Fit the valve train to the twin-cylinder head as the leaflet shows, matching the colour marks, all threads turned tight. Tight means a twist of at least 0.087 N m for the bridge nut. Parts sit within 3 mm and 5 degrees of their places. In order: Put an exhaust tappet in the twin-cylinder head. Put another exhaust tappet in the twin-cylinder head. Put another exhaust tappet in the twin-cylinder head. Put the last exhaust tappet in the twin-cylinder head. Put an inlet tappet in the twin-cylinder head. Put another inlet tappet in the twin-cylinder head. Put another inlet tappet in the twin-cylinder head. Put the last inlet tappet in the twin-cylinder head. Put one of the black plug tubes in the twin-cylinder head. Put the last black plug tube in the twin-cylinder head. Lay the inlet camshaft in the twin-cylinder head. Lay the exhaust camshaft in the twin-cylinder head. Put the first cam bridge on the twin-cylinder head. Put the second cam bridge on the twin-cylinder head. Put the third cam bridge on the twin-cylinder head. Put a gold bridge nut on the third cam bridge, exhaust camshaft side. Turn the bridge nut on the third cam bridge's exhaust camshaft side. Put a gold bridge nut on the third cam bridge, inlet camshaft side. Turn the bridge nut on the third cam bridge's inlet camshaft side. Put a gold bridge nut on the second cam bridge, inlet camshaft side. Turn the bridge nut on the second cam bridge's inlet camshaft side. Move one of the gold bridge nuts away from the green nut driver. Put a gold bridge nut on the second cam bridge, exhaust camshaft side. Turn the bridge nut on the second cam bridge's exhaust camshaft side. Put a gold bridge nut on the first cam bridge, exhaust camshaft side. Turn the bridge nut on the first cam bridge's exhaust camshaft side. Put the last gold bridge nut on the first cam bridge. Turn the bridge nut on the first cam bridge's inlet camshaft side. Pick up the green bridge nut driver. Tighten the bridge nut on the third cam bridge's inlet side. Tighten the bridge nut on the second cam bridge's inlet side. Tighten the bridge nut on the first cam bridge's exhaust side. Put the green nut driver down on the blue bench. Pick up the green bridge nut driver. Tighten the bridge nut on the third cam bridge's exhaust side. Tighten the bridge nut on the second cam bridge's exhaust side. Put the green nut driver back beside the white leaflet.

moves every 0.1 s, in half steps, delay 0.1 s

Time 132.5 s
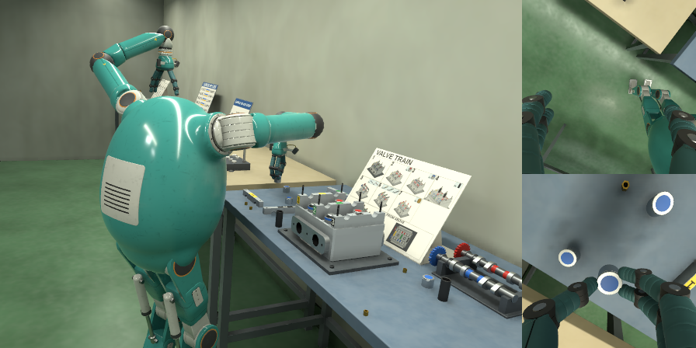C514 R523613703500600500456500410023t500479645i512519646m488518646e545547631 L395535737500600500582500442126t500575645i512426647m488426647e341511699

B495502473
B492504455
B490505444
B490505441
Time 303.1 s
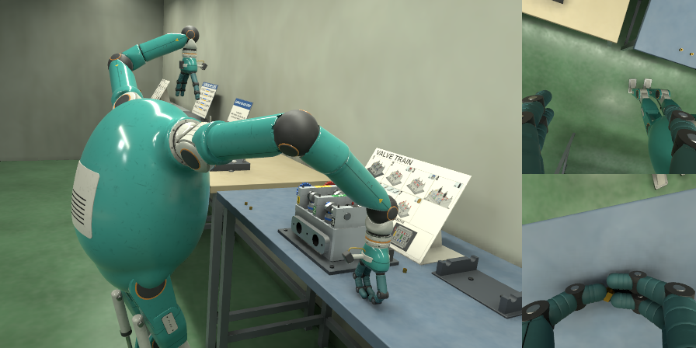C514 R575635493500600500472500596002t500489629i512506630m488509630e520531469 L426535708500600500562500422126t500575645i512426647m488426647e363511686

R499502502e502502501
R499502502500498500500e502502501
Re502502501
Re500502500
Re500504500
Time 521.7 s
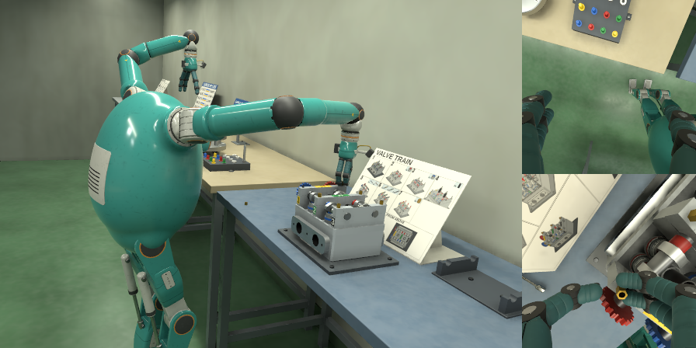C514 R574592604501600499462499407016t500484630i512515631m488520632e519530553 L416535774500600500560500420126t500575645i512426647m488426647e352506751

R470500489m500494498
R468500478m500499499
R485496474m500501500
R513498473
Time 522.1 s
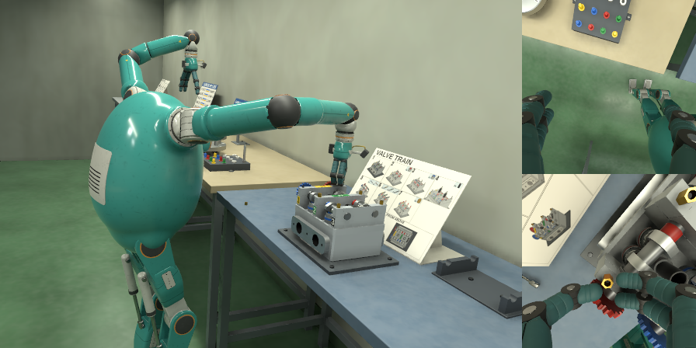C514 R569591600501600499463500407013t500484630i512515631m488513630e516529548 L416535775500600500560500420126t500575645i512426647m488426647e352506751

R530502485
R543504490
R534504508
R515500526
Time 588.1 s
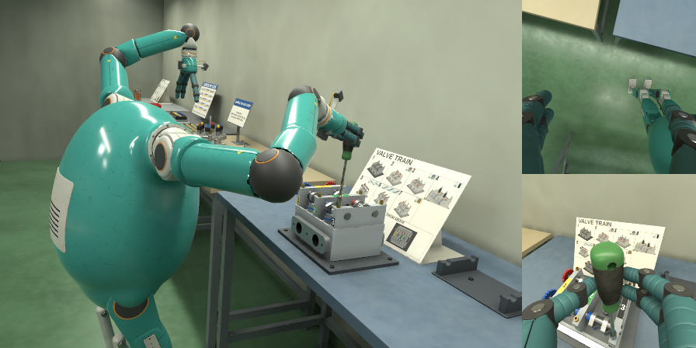C514 R561543541563543565572501430025t500479645i512522646m488520646e510544435 L430535682500600500557500418126t500575645i512426647m488426647e365506660

R500502500500528500500
R500500500500514500500
hold
hold
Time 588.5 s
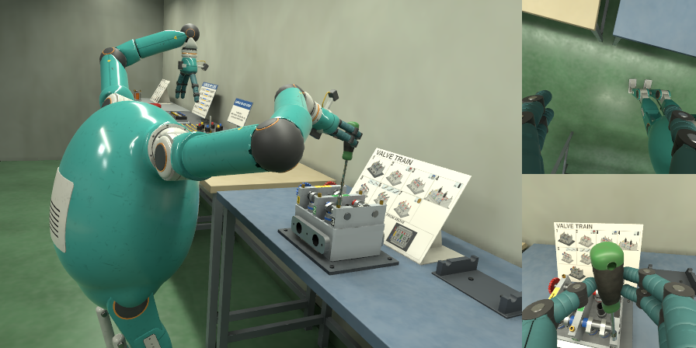C514 R561543541574543552558501418025t500479644i512522646m488520646e509532437 L430535682500600500557500418126t500575645i512426647m488426647e365506660

hold
R498500499500498500500
R493500495501496496500
R490502492502494494500
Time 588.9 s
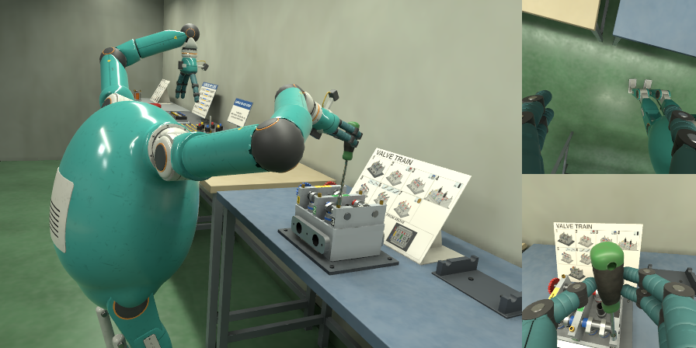C514 R561543541573542553558501419025t500479644i512522646m488520646e509533437 L430535682500600500557500418126t500575645i512426647m488426647e365506660

R490500492504492495500
R493498495503494497500
R498494499
R499490502
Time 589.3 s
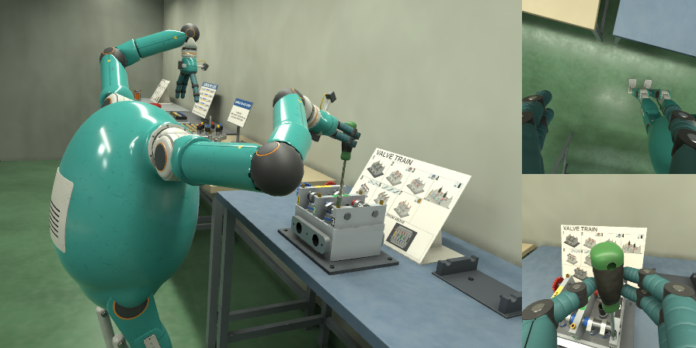C514 R559543539572538558562501422025t500479645i512522646m488520646e510543435 L430535681500600500557500418126t500575645i512426647m488426647e365506660

R499488502
R500492500
hold
hold
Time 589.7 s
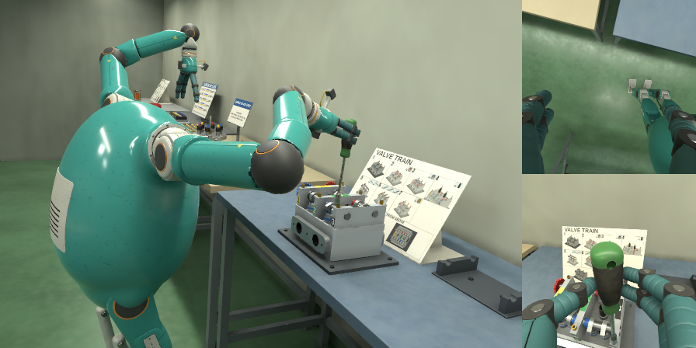C514 R559541539572538558562501422025t500479645i512522646m488520646e510542435 L430535682500600500557500418126t500575645i512426647m488426647e365506660

R502492501500490500500
R501484503499478502500
R503488503497464501500
R503492503497454501500
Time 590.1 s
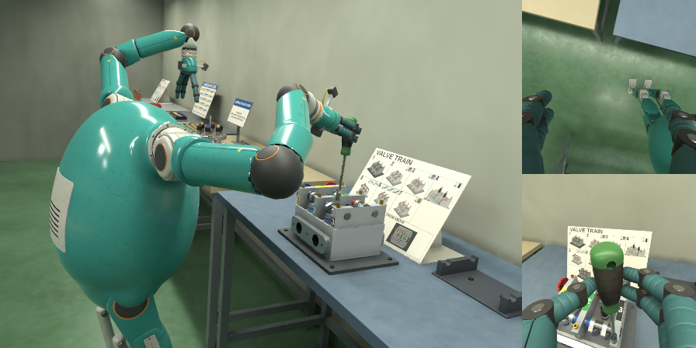C514 R559540540567539563568501427025t500479645i512522646m488520646e510545435 L430535682500600500557500418126t500575645i512426647m488426647e365506660

R503496503499448502500
R502494505499442502500
R502496505497440501500
R500496504498438499500e533518530
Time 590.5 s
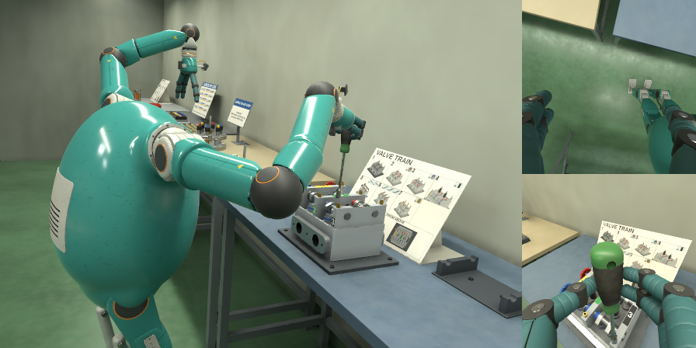C514 R559539541539540583590501457025t500479645i512522646m488520646e511554435 L430535681500600500557500418126t500575645i512426647m488426647e365506660

R499498504498440499500
R499500504498440499500
R499500502498440499500
R497502501500440500500
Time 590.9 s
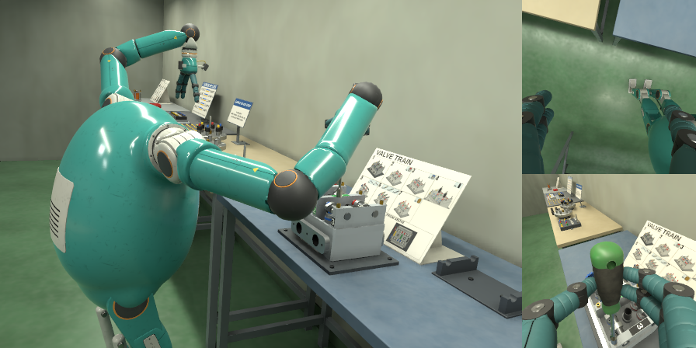C514 R558538542498542591600501502025t500479645i512522646m488520646e519556443 L430535682500600500557500418126t500575645i512426647m488426647e365506660

R497502503500444500500
R497504503498450499500
R497504501498462499500
R497502501498474499500
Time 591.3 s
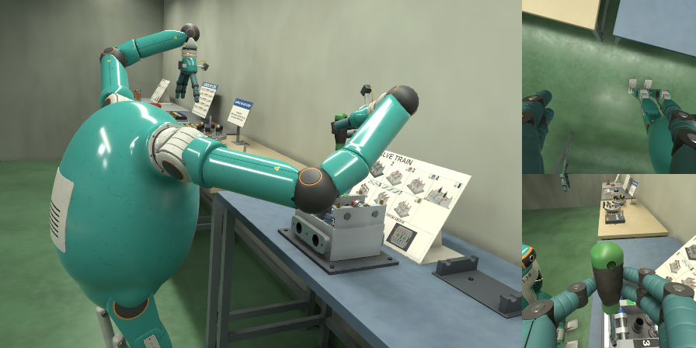C514 R557539543460542582590501543025t500479645i512522646m488520646e531557459 L430535682500600500557500418126t500575645i512426647m488426647e365506660

R497500501498486499500
R498500499
hold
hold
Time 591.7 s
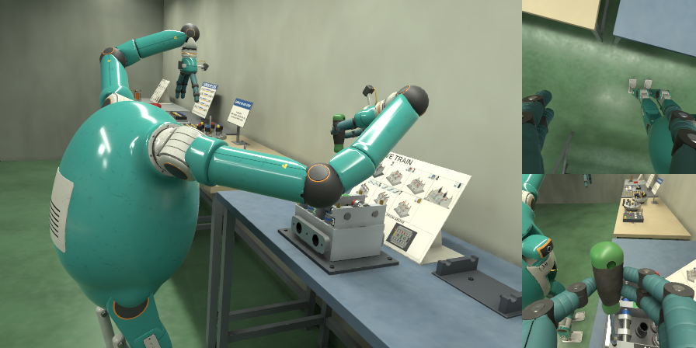C514 R556540543450543575584501555025t500479645i512522646m488520646e534557465 L430535682500600500557500418126t500575645i512426647m488426647e365506660

R502508501
R502516501
R500516500
R500512500
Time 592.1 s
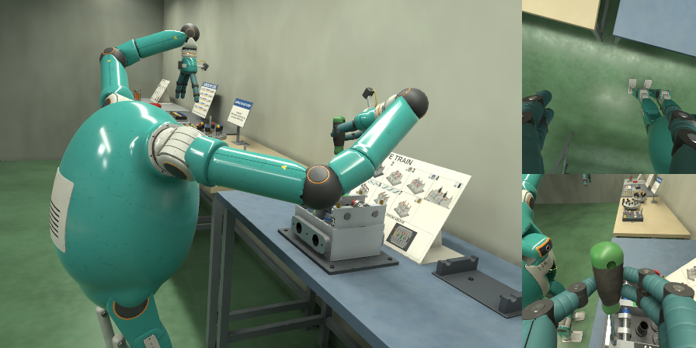C514 R556541543450543575584501554025t500479645i512522646m488520646e534558464 L430535682500600500557500418126t500575645i512426647m488426647e365506660

hold
hold
hold
R500500500
R500502500
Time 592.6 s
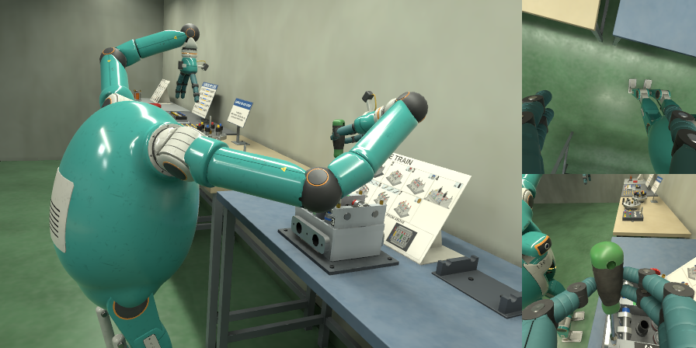C514 R556543543450543575584501554025t500479645i512522646m488520646e533559464 L430535682500600500557500418126t500575645i512426647m488426647e365506660

R500504500
R500504500
R501504498
R501502496
